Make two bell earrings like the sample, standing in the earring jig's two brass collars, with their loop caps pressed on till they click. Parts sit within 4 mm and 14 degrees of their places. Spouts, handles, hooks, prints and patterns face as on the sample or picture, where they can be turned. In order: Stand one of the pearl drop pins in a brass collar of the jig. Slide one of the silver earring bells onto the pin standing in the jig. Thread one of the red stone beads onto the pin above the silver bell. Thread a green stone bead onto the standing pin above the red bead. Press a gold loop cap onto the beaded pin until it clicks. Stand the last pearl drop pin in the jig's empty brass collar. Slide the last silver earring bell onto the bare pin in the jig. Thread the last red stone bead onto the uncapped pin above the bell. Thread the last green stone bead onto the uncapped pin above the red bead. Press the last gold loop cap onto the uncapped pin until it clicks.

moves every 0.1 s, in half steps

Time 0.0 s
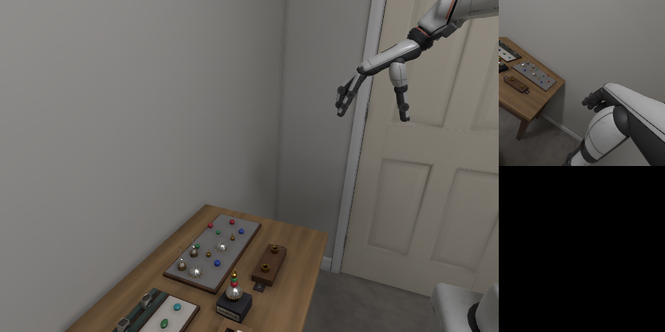C523 R586543446500600500407500537136t521485675i530648677m506649678r482650673l460647646e625489336

hold
Ri499500500m500498500
Ri497500500m500473498r500485502l500497502
Ri494500500m501437479r501441491l502469509
Ri493500499m502424446r502417458l509424494
Rm503447440r503432425l510415454
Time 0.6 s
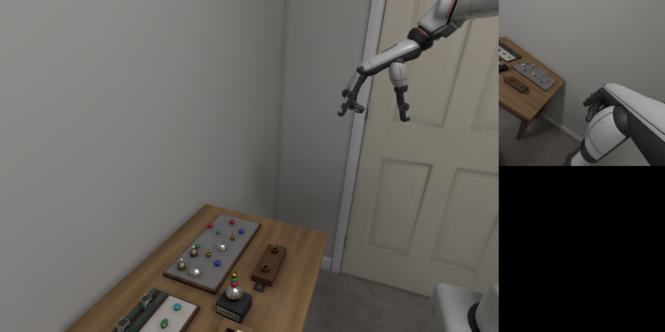C523 R586543446500600500407500537109t521484675i524647677m507583653r483586659l464606654e625489336

Rm502479459r502470436l506448436
Rl501487452
Rm500499491r501500492l500501483
Ri500501500m500500493r501501497l501502492
R492504497t500506501i500496500l501501495
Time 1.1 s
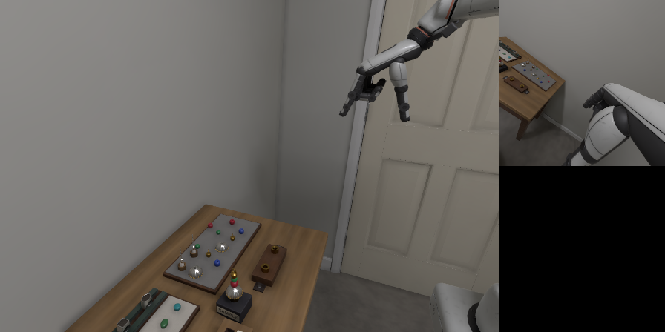C523 R586543446500600500407500537097t521484675i522643678m509562607r486557595l469555588e625489336

R479508491t500511501i500490500r500500499
R460516485t500514501i500488500
R443524479t500513500i500489500
R428532474t500512500i500488500
R418534471t500512500i500488500
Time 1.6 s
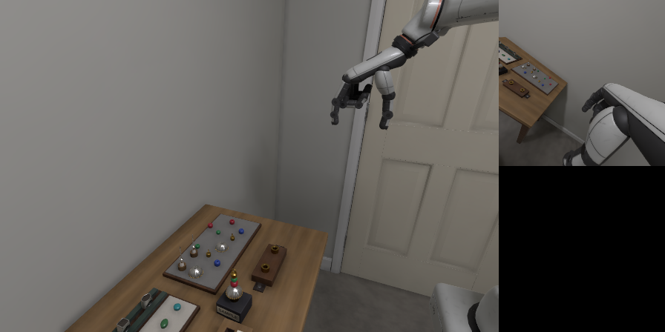C523 R573548442501600500407501537069t522504677i522626678m509562605r486557594l470555585e626489333

R411538470t500513500i500489500
R414538471t500512500i500488494
R416538470501502502500t500509498i500488487
R413538469t500509493i501488480
R415538468t500510485i501490485
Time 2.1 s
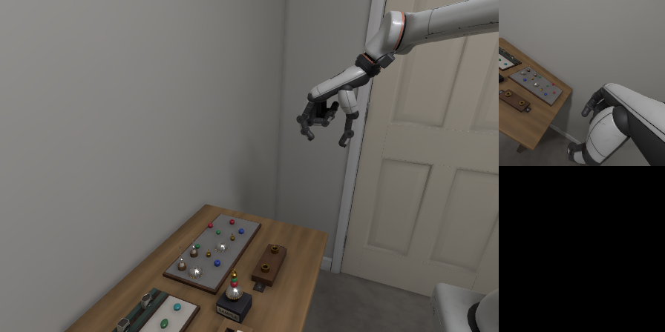C523 R550559434502600500408502538040t522522674i522604664m509562605r486557594l470555585e627489334

R415542468t501508485i502490492
R416542470t500503491i501490498
R416542470501502504500t501506492i501489500
R416544470t502511494i501495500
R416546470t502510496i501496500
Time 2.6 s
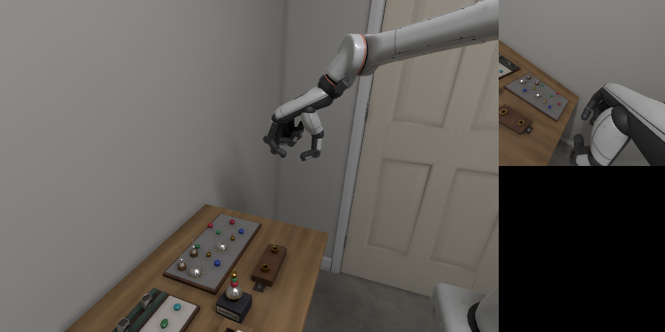C523 R526571426501600500408501539019t523535656i525589657m509562605r486557594l470555585e623489339

R417548472t501508499i500498500
R421548472t500503500
R428546474t500502500
R436542477t500503500
R451532482t500504500
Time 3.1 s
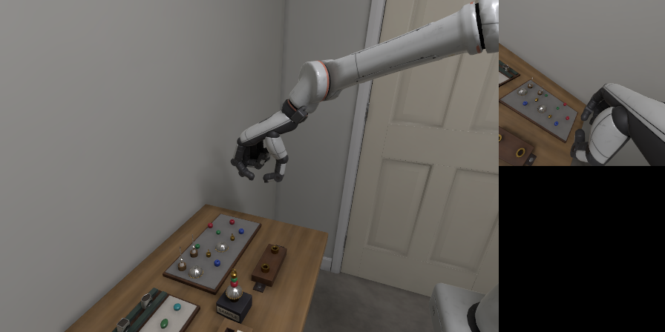C523 R505584418501600500408501539010t524543655i525588657m509562605r486557594l470555585e613490347

R467522487t501502499i501496498r500500499l500500499
R485510493t501506497i502492496m500500496r500501496l501501497
Rt500501499i500498499m500500501r499500500l501500500
Rt499500501i499503501r500500502l500500501
hold
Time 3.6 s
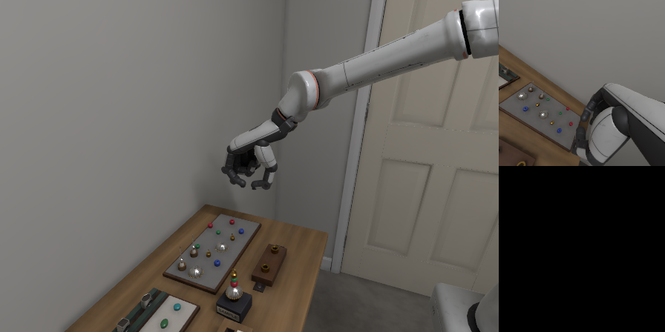C523 R500587416500600500408500539005t525547653i526585655m509561605r486557593l470556584e610491348

Rt500499501r500500501
Ri500501501
hold
hold
R502496499
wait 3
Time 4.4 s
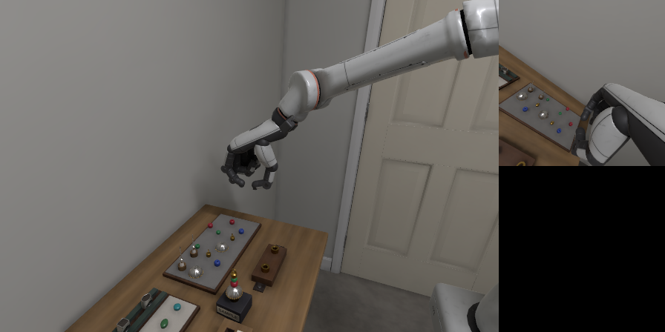C523 R500587417500600500408500539007t524546654i525587657m509562606r486557594l469556585e611491348

R493500494500502500500
R482504486
R467512474500504500500
R455520466500506500500
R445526457500508500500
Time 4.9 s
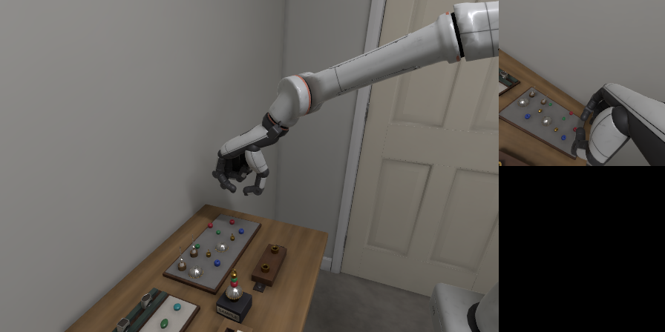C523 R493590412500600500409501542007t524546654i525587657m509562606r486557594l469556585e607492349

R435530452501510502500
R431532449501512502500
R430532445501512502500
R433532448501510502500
R440532454501508502500
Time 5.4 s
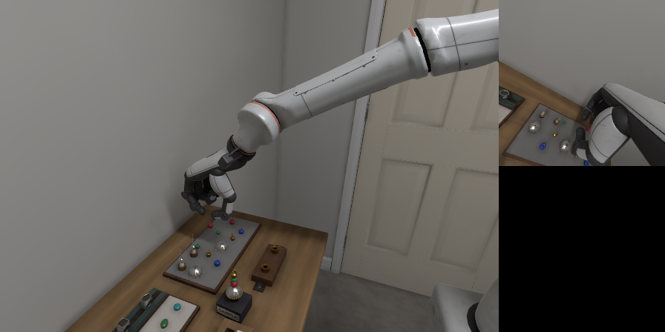C523 R475599398501600500414501551007t524546654i525587657m509562606r486557594l469556585e594496349

R455536466501506502500
R472536478501504502500
R488532490
R499524496
R504512500
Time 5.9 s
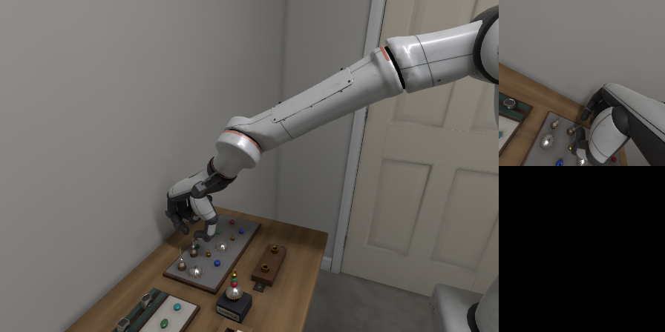C523 R467609392501600500416500554007t524546654i525587657m509562606r486557594l469556585e586499350

hold
hold
hold
R501508502
R500520500
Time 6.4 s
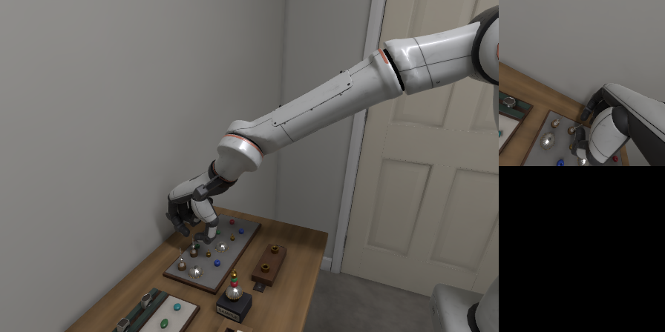C523 R467610392500600500416500554007t524546654i525587657m509562606r486557594l469556585e586499350

R500526500
R500522500
R503518501
R503512501
hold
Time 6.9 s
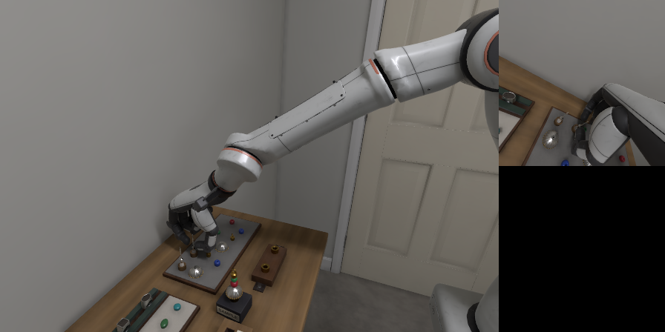C523 R466616392500600500416500554007t524546654i525587657m509562606r486557594l469556585e583501351

hold
Rt500503500i500497500
Rt500505500i500495500
Ri500495500
Rt500503500i501495500
Rt500503500i501494500
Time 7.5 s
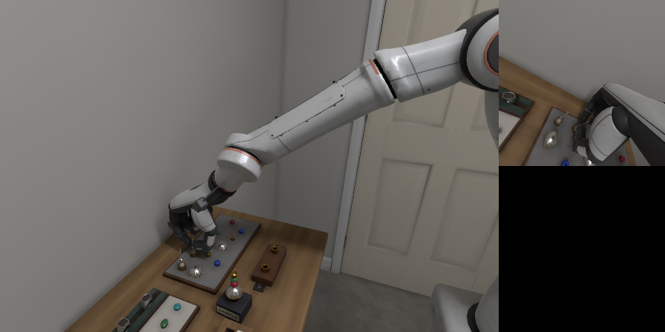C523 R466616392500600500416500554000t525551655i526582657m509562606r486557594l469556585e583501351

Ri501494500
Rt500503500i500494500
Rt500504500
Rt500504500i500497499
Rt500501499m500500499r500500499
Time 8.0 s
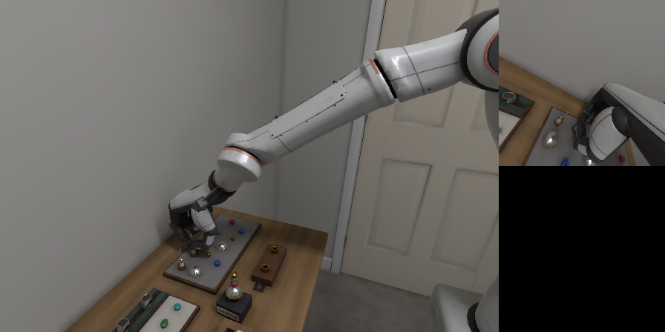C523 R467616392500600500416500554000t524554655i526576658m509561606r486557594l469556585e583501351

R502500499t501502498i501495497m500500496r500500496l501501497
Rm500499495l501501496
Rt501504498i501495498m500500495r500500496
R503496501m500500495r500500496l501501497
R504488500t500505498m500500495r500500496l501501497
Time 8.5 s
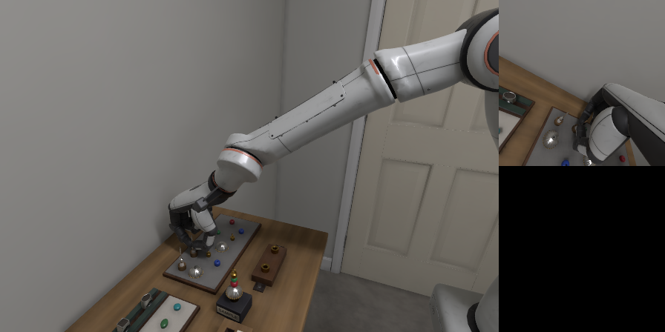C523 R467616392500600500416500554000t525553655i527575657m509561599r486557589l470557580e583501351

R508478499m500500496r500501496l500501497
R523466493m500500496r500501496l500501497
R542460486500498500500
R564462478500492500500m500501497r500501497l500501497
R586470472500490500500
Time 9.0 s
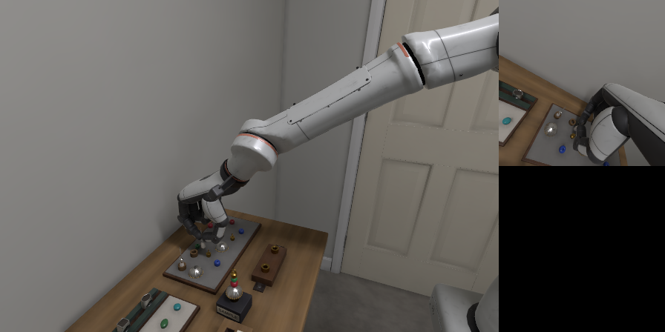C523 R475607389500600501414499552000t524553655i527575657m509562593r486558583l469559575e594495347

R595478468497488499500m500502498r499502498
R595482468497486499500
R597484467499488498500
R595484468499490498500
R576490475499490496500
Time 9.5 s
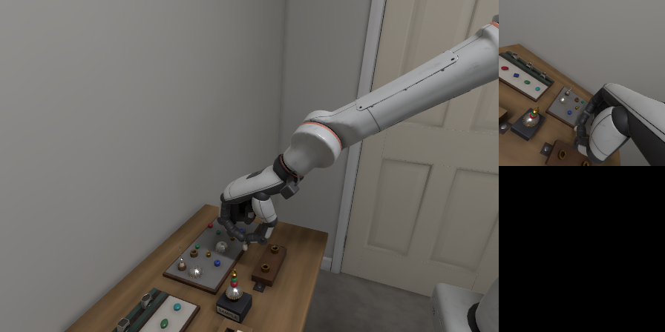C523 R501602381498600501409498542000t524553655i527575657m509564591r485560582l469559574e619489339

R559496480
R538504488497496497500
R521510494
hold
R502502499
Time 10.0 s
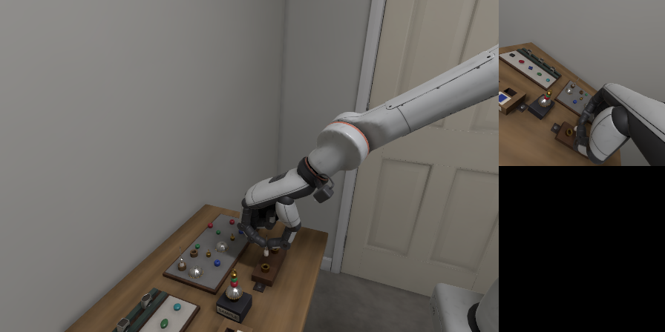C523 R510603378499600500408499539000t524553655i527575657m509564591r485560582l469559574e627489336

R500498500499500498500
hold
hold
hold
R502504499
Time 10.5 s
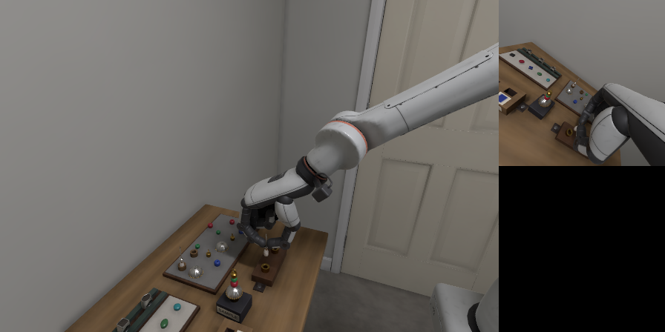C523 R510603378500600500408500539000t524553655i527575657m509564591r485560582l469559574e626489336

R502508499
R500510500
R501510502t501505497i500497498
R503510501
R502510499
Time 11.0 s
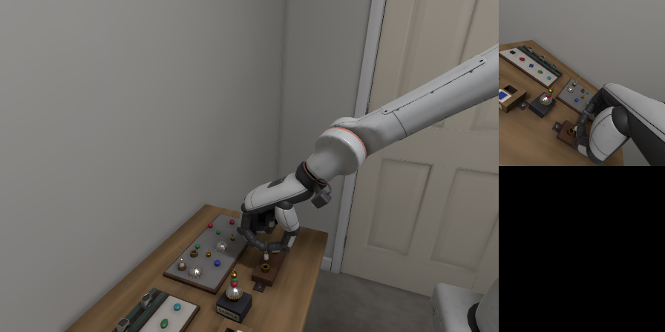C523 R510606378500600500408500539000t524554655i526575657m509564591r485560582l469559574e625489337

R500508500
R500508500
R500508500
R502510499
R503510501
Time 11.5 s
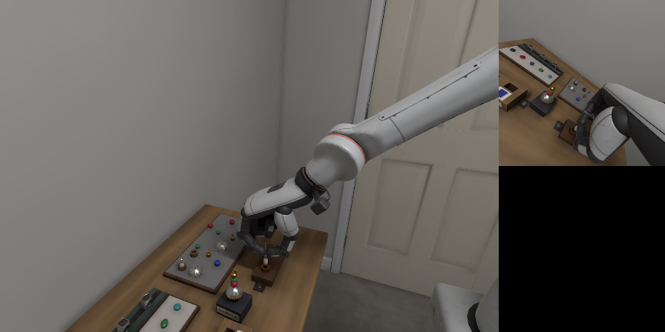C523 R510609377500600500408500539000t524554655i526575657m509564591r485560582l469559574e623489337

R501508502
R500508500
R502506499
R502504499
R503504501
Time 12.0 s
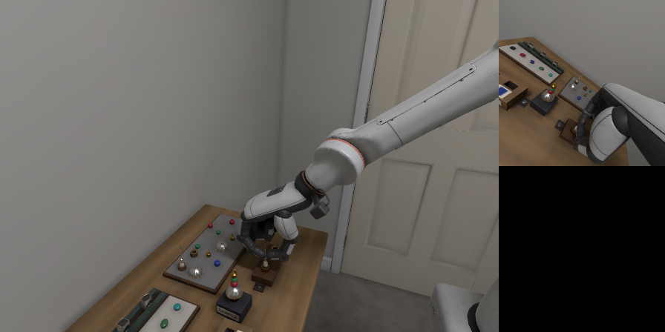C523 R510611377500600500408500539000t524554655i526575657m509564591r485560582l469559574e622489338

R503504501
R500504500
R500506500
R501508502
R503508503
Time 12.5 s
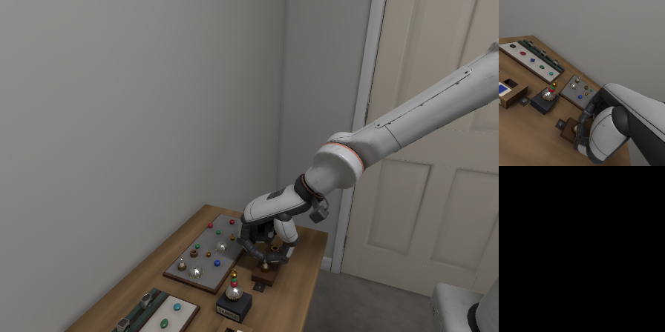C523 R510613378500600500408500539000t524554655i526575657m509564591r485560582l469559574e621489338

R503506503
R503504503
R502498499
hold
hold
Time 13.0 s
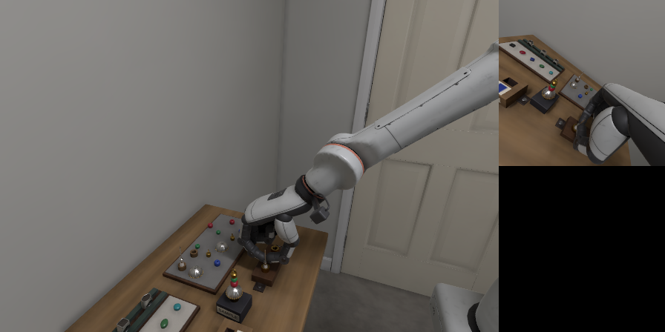C523 R510614378500600500408500539000t524554654i526575657m509564591r485560582l469559574e621489338

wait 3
Rt501503499i500498499
Rt500501500i500499500
Rt500499500i500501500
R500500500t500498500i500502500
Rt500497500i500503500
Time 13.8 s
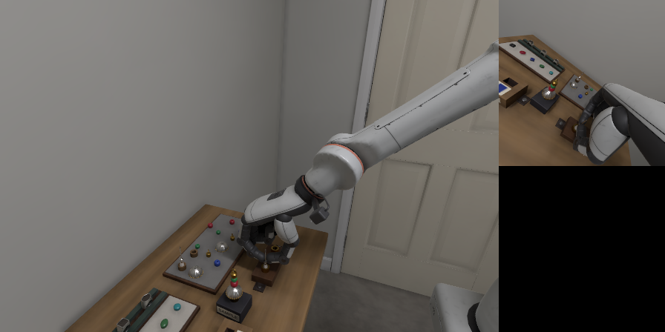C523 R510614378500600500408500539000t524553654i526576657m509564591r485560582l469559574e620489338

Rt500496500i499505500m500500502r500500501l500499501
Rt500494500i499508499m500500503r500498506l500499502
Rt500497500m500497507r500499506l501497505
Rm500499505r500499504l501499504
Rr500500503
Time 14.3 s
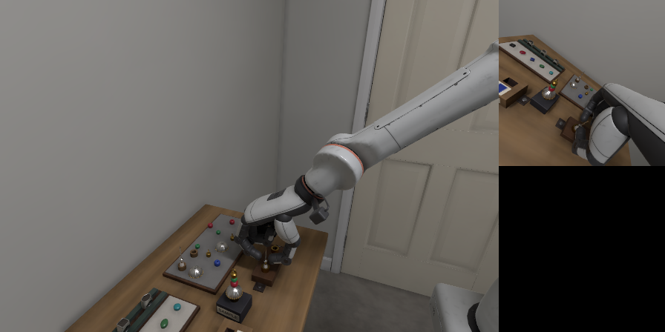C523 R510614378500600500408500539004t524548654i525585656m509562598r486558588l469557579e620489338

R501494502t500497500i499503500m500500503r500500503l500500502
R501480502t500492500i499509500m500500503r500500503l500500502
R502464499t500490500i499510500m500500503r500500503l500500502
R500450500m499500503r500500503l501500502
R496444506500502500500m499500505l501500502
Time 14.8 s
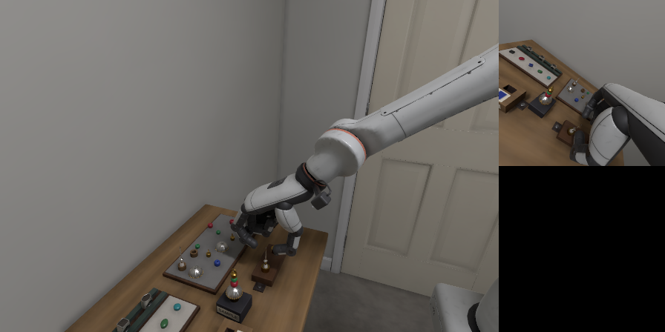C523 R510605378500600500408500539019t524538654i524595656m509562602r486558592l469557582e624489337

R481454518500504500500r500499502l501500502
R466476528500506500500m500500502l500499502
R448500543500510500500
R439518553500512500500l501499501
R430532559500514500500
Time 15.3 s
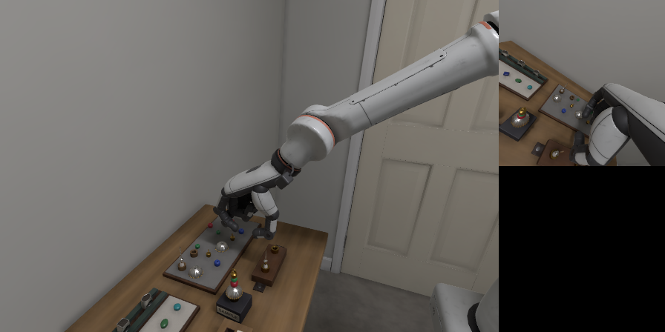C523 R497603388501600499412501547020t524537654i524596656m509562605r486557594l470555584e615490341

R434534557503514501500
R441532553503512501500
R456526541501510504500
R473522525
R487516511503502503500
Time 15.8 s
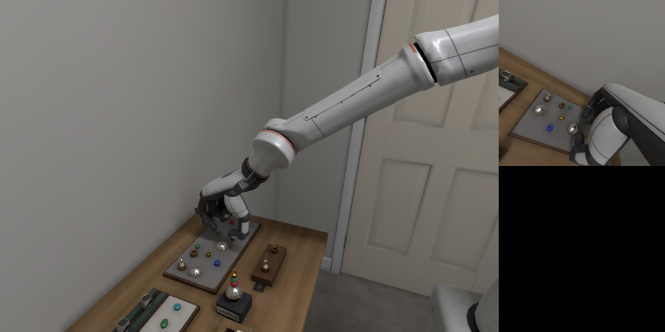C523 R484612399501600499416501554020t524537654i524596656m509562605r486557594l470555585e597495349

hold
R501500502
hold
hold
R501510497
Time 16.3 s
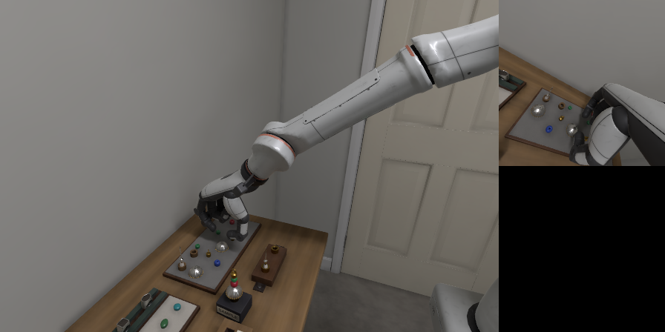C523 R484612400500600500416500554020t524537654i524596656m509562605r486557594l470555585e596495350

R499524496
R499532496
R499532498
R501524497
R504516499
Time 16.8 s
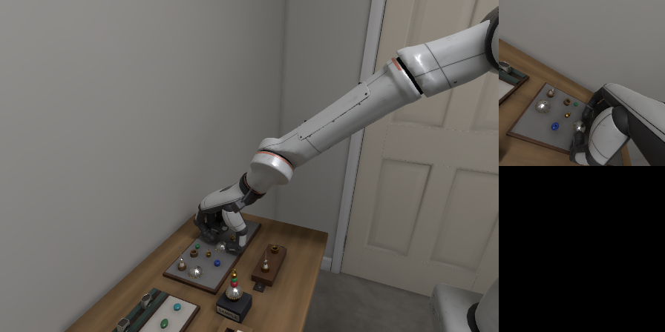C523 R483620399500600500416500554020t524537654i524596656m509562605r486557594l470555585e592497351

R502506499
R503500501
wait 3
R502500499
R502502499
R502502499
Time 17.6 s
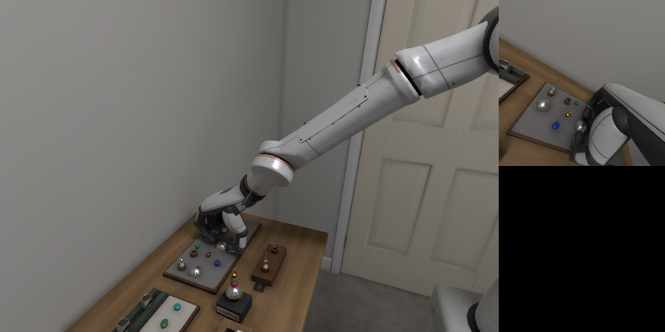C523 R483621399500600500416500554020t524537654i524596656m509562605r486557594l470555585e591497352

R502502499
R502502499
R503502501
R503502501
R502498499
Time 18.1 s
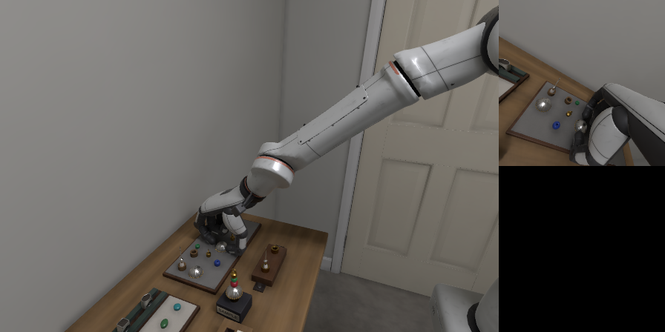C523 R483622399500600500416500554020t524537654i524596656m509562605r486557594l470555585e591497352

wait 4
Ri499500500
hold
R503496501
R504494500t500501500
Rt500505500i500495500
hold
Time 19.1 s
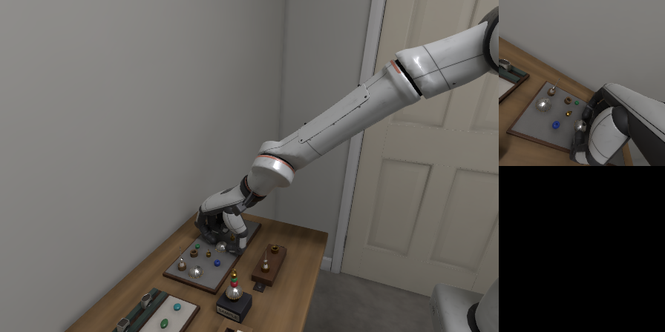C523 R483621399500600500416500554016t524540654i524594656m509562605r486557594l470555585e591497352

hold
Rt500502500i500495500
hold
Rt500501500i500495500
Rt500499500i500498500
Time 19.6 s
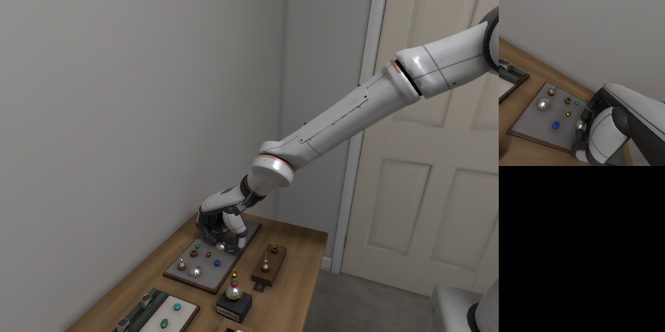C523 R483621399500600500416500554011t524542655i525589657m509561605r486557594l470555585e591497352

Rt500501499i500497498r500500499l500500499
Rt501504498i501495497m500500496r500500496l500501497
Rt501506498i501493497m500500495l501500496
Rm500500495r500500496l501501496
Rt501508497i502492497m500500495r500500496l501501496
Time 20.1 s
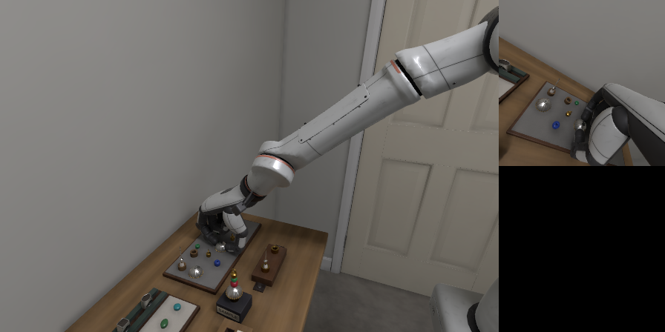C523 R483621399500600500416500554011t524542654i525588657m509562599r486557589l470556580e591497352

Rm500500496r500500496
Ri501492497m500500496r500501496l500501497
Rm500500496r500501496l500501497
R503492501m500500496r500501496l500501497
R504482499m500500496r500501496l500501497
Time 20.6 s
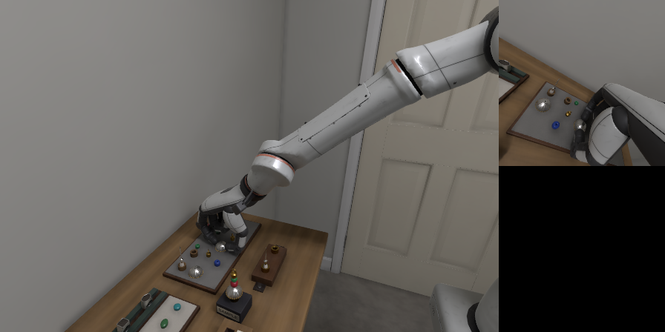C523 R483621399500600500416500554011t524542654i525588657m509562592r486558583l470558575e591497351

R507466495500498500500m500501497l500501497
R510452492m500502498r499502498l500501498
R522442485500496500500
R537438473499494498500
R553444459499490498500m500501499r500502499
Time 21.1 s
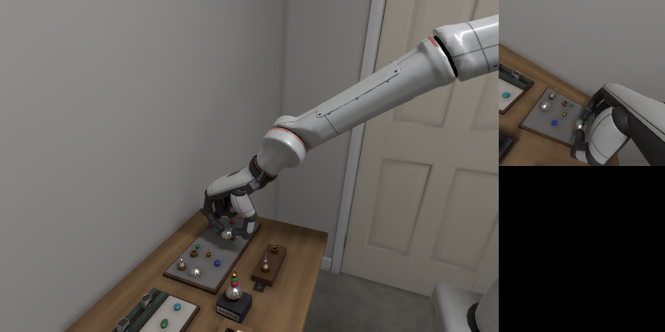C523 R489606394500600501414499551012t525542654i525588657m509564590r486559580l469559572e602493347

R564458448498486501500
R570472443497486499500
R573478444499486498500
R561488453499488498500
R548496463497492499500
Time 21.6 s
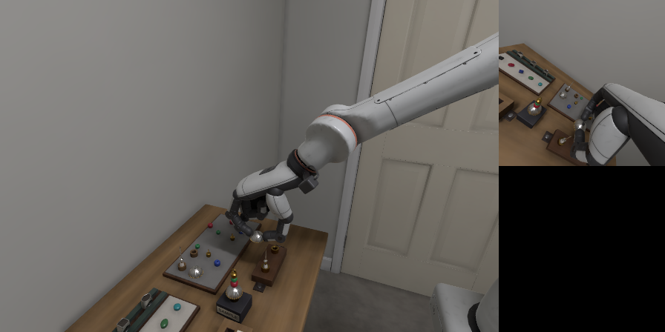C523 R507600380499600501409498540013t525542654i525588657m509564589r486561580l469559572e623489337

R532504473497494497500
R518508485
R508508493
hold
hold
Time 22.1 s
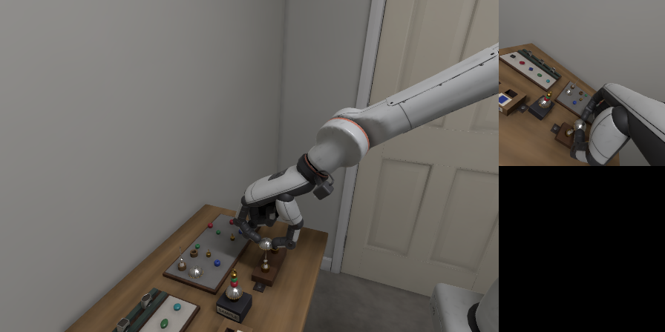C523 R510602377500600500408500539013t525542654i525588657m509564589r486561580l469559572e628489336

R501500502
R501502502
R503506501
R503508501
R502508499
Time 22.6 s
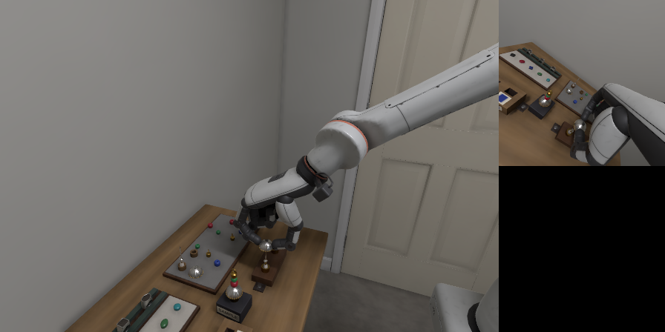C523 R510603377500600500408500539013t525542654i525588657m509564589r486561580l469559572e627489336

R502508499
R502510499
R501510502
R501508502
R503508501
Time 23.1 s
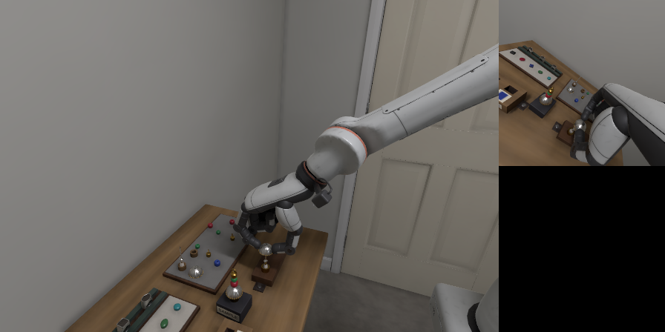C523 R510606377500600500408500539013t525542654i525588657m509564589r486561580l469559572e625489336

R502508499
R500508500
R500508500
R502508499
R502508499
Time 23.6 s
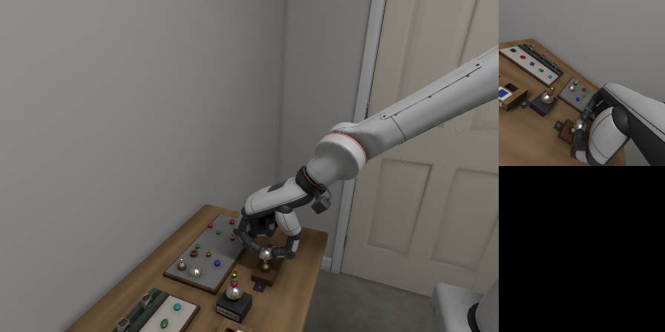C523 R510609377500600500408500539013t525542654i525588657m509564589r486561580l469559572e624489337

R503508501
R501510502
R501510502
R502508499
R502508499
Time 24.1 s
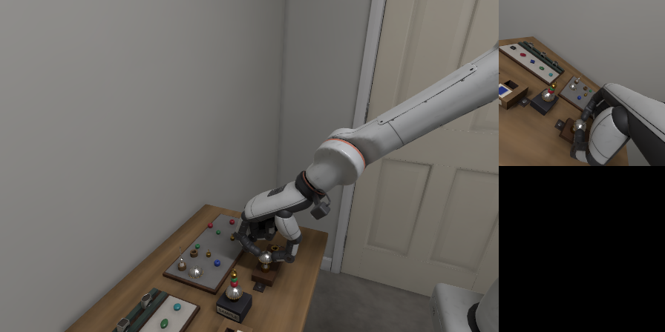C523 R510611377500600500408500539013t525542654i525588657m509564589r486561580l469559572e622489338

R502508499
R501508502
R501508502
R502508499
R502508499
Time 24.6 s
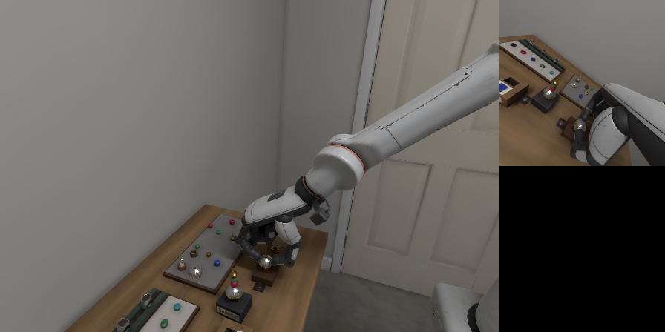C523 R510614377500600500408500539013t525542654i525588657m509564589r486561580l469559572e621489338

R500508500
R501508502
R503506501
R502502499
R502498499
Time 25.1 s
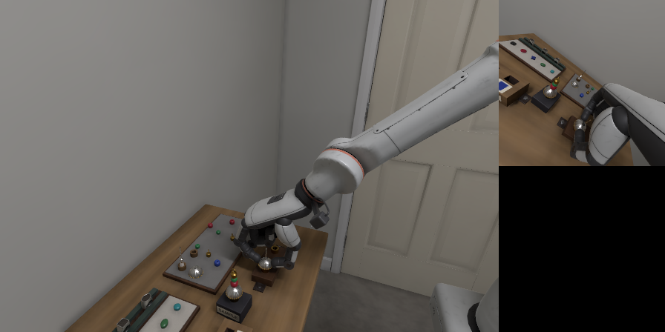C523 R510615377500600500408500539013t525542654i525588657m509564589r486561580l469559572e619489339

hold
hold
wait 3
Rt500506498i501494497
Rt500502499i500498499
Rt500499500i500501500
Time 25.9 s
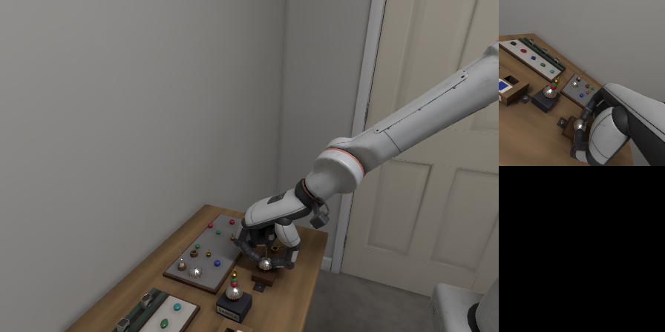C523 R510615377500600500408500539013t524542654i525588657m509564589r486561580l469559572e620489339

Rt500498500i500502500
Rt500497500i500503500
Rt499496500i499506500m500499505r500499502l501498503
Rt500499500m500498510r500495505l500498505
Rm500497511r500497508l501496505
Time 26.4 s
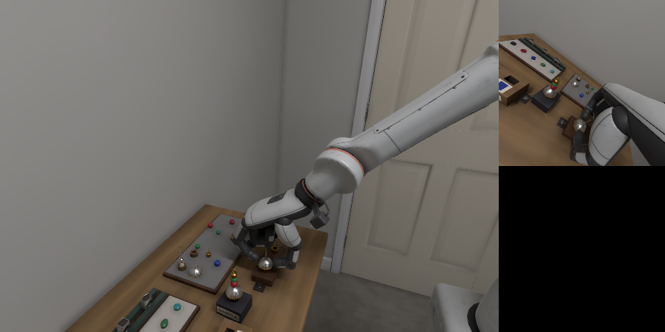C523 R510615377500600500408500539018t524538654i524594657m509563594r486559582l469558575e620489339

Rm500499509r500499505l501498507
Rm500500506r500500503l501500505
Rt500504500i500496499m500501504r500500507l501500506
R500486500t500505500i501494499
R500470500
